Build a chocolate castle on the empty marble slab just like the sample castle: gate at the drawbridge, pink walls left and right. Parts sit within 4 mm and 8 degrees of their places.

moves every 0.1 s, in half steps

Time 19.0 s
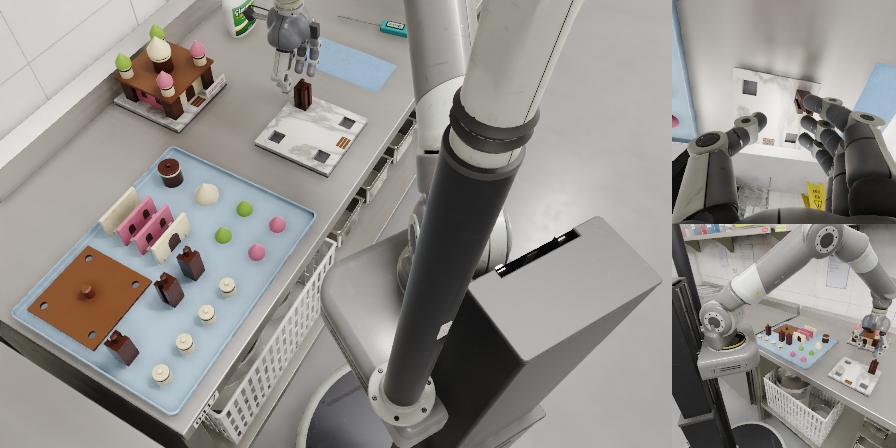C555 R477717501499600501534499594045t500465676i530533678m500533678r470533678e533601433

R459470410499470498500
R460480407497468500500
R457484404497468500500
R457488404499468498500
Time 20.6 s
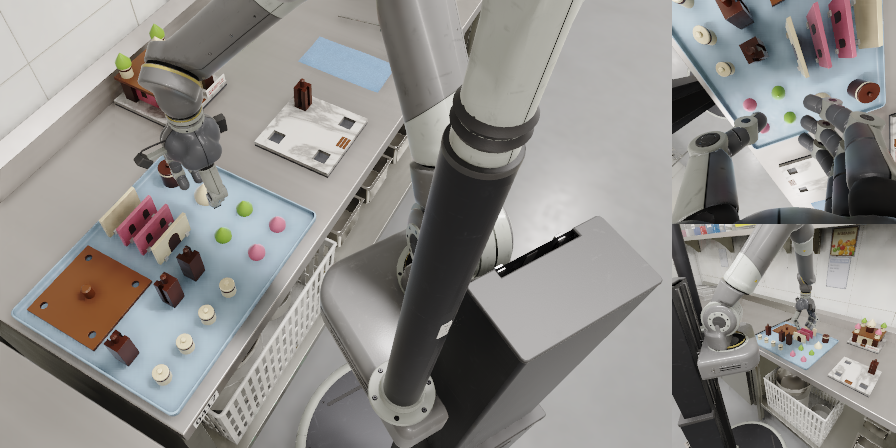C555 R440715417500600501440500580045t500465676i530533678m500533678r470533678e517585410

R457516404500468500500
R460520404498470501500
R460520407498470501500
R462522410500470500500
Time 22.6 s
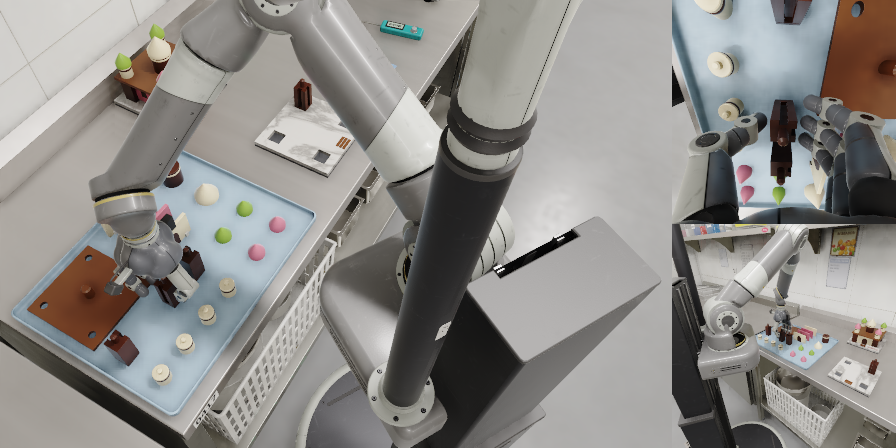C555 R423740380500600500413500548045t500465676i530533678m500533678r470533678e487602408

hold
hold
Rt500505500i500496500m500495500r500496500
Rt500512500i500488500m500488500r500488500
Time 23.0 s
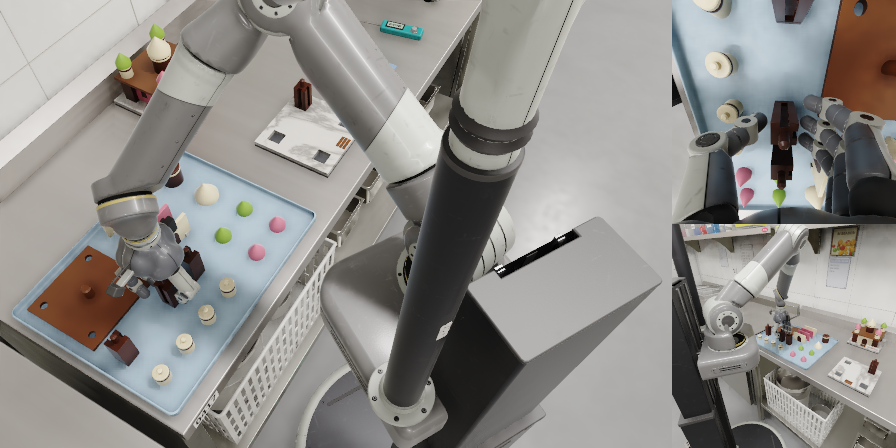C555 R423742380499600500413499548044t500465676i530533678m500532678r470533678e487602408

Rt500503499i500498500m500498499r500498500
R500500500t500502500i500498500m500497500r500498500
Rt500501500i500499500m500499500r500499500
Rt500505499i500496499m500496499r500496499
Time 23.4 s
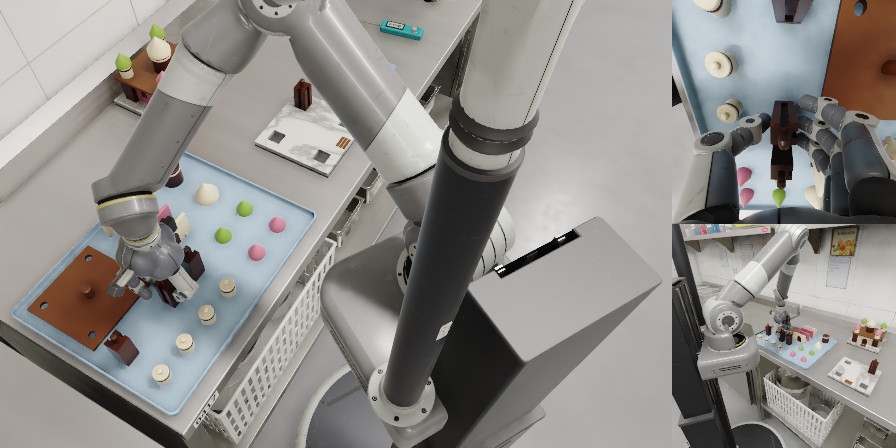C555 R423742380499600500413499548033t500471676i530528678m500527678r470528678e487602408

Rt500503500i500497500m500496500r500497500
Ri500499500m500499500r500499500
Rt500504499i500499500m500497500r500499500
Rt500507498i500497499m500496499r500497499
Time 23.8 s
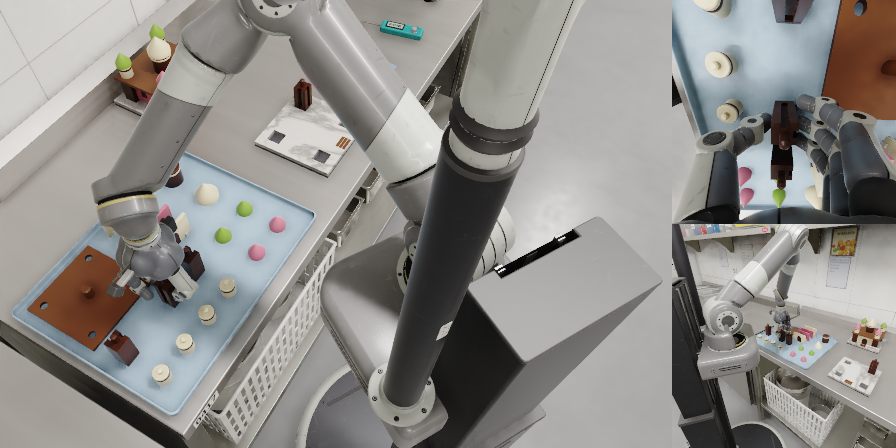C555 R423742380499600500413499548028t500473676i530524678m500525678r470524678e487602408

Rt500508497m500495498
Rt500508498i500496499m500493498r500496499
hold
Rt500506499m500492498
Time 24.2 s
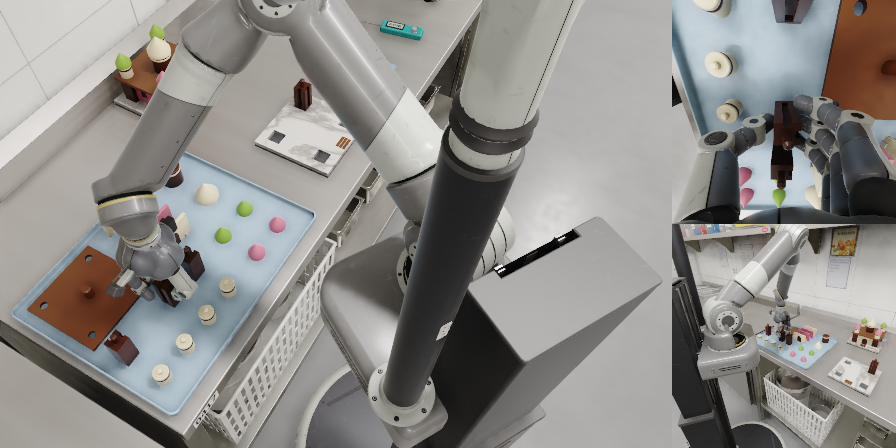C555 R423742380499600500413499548026t500476675i530521677m500526678r470521677e487602408

Rm500491498
R500498500t500507498i500498500m500490498r500498500
R500488500
R500474500
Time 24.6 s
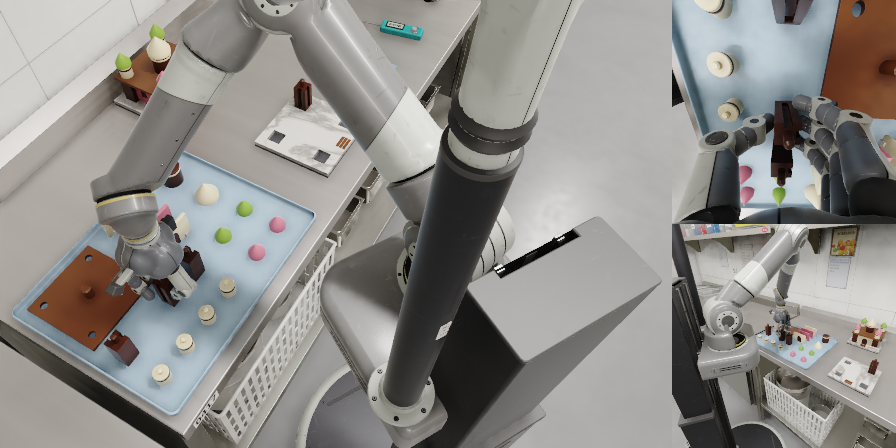C555 R423741380499600500413499548026t500476675i530519677m500526679r470519677e487601408

R500446500t500506498
R501422502t500505498m500491497e540462496
R505414506t500504499i500501500r500501500e549460497
R512416516t500503499m500492497e552460495
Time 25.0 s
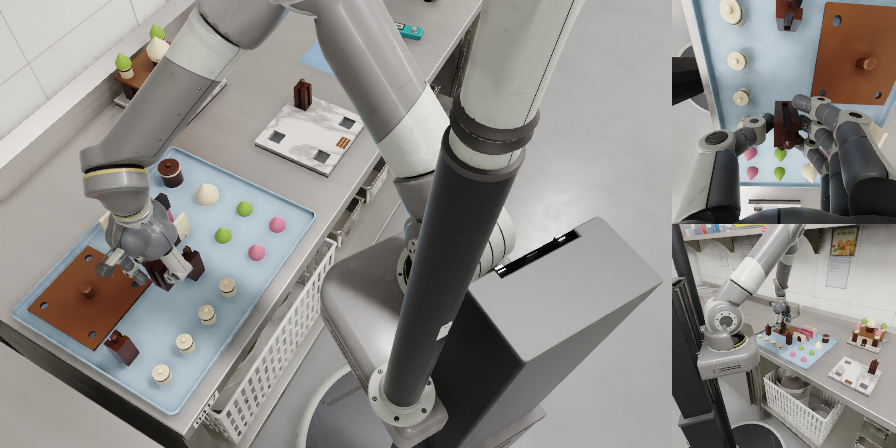C555 R424724381499600500413499548026t500476675i530519677m500526679r470519677e496594406

R523426533m500492498
R538438551m500491498
R550454570t500505499
R556468578
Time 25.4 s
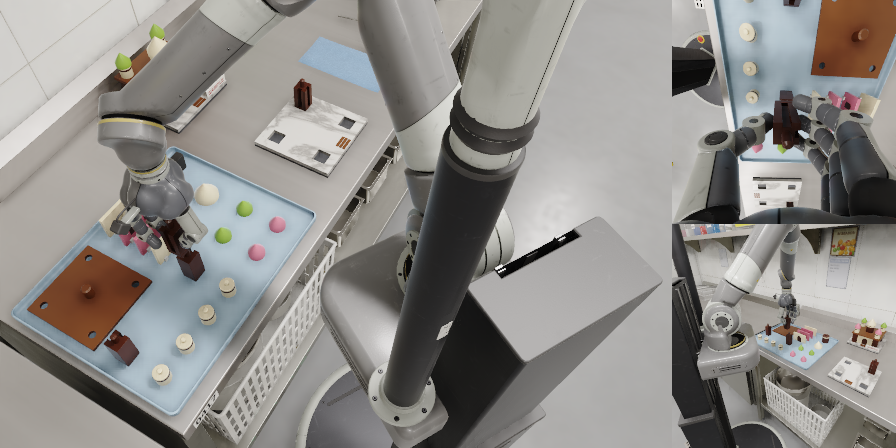C555 R433711393499600500412499548026t500475676i530520677m500525679r470520677e511585406

R560480582
R561488584500500497500e560488514
R561496584
R561500587t500504499m500493498
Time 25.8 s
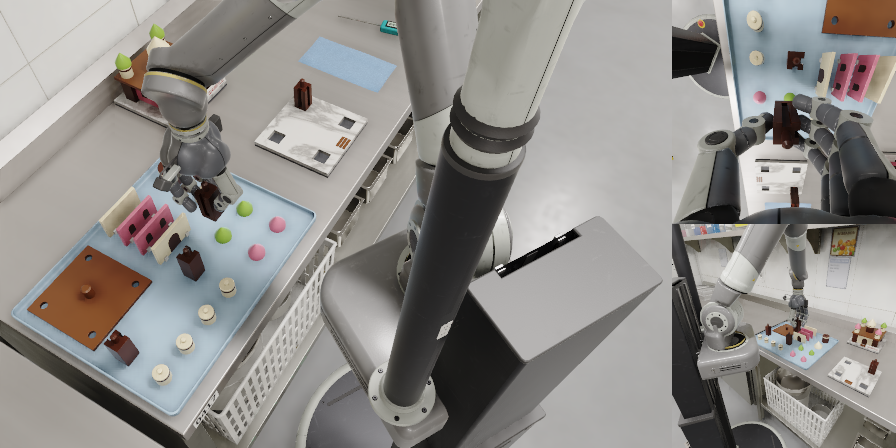C555 R445709409499600500412499548026t500475676i530520677m500525679r470520677e525581408

R560504585
R561506584
R563508586
R561510584e542508521
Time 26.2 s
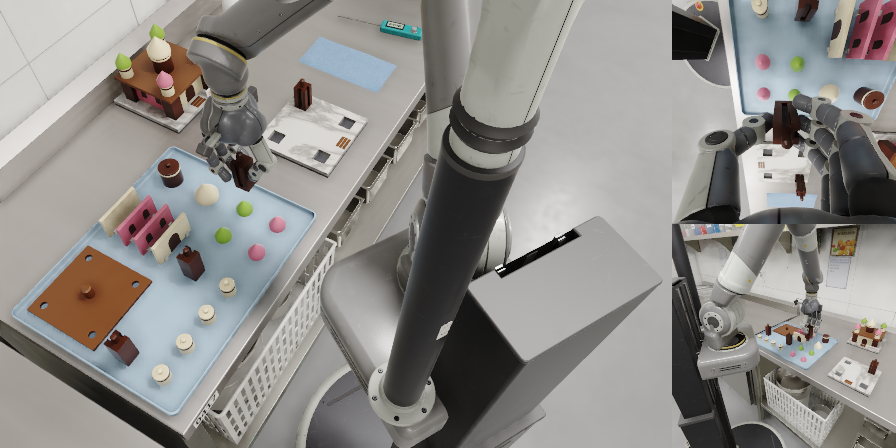C555 R460711430500600500412500548027t500475676i530520677m500525679r470520677e535581410

R560514582i500501501r500501501e540512525
R561516584e536514523
R561516584t500503499e533516522
R560518582e533518525
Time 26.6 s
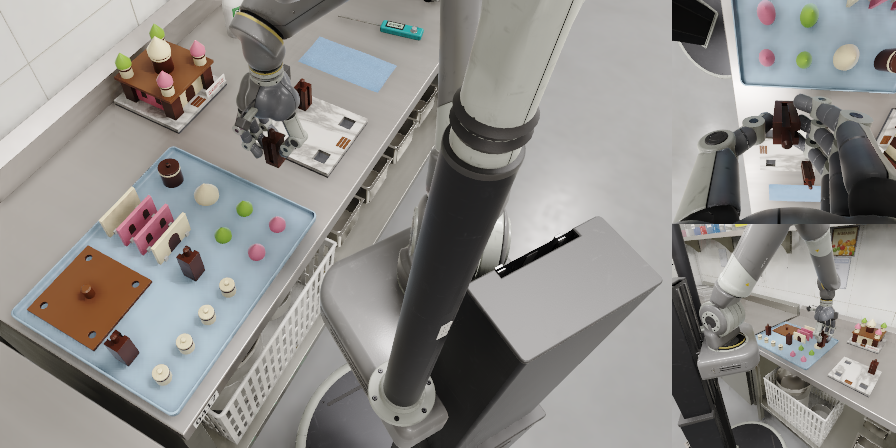C555 R474714449500600500412500548027t500475676i530521678m500525679r470521678e544584416

R561520584e531520526
R560520582t500503499m500494498e530524528
R560522582e530526528
R560524582502500499500e528528529
